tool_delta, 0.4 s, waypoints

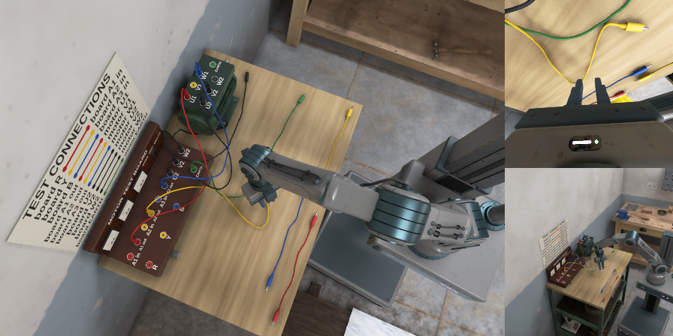R 64 1098 215, 16 96 -23, 84 -1 54, 23. Base. Camera 1171, 2 96 27, 100 -2 0

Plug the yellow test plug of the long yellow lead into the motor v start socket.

R526523493481482452500 B500500500
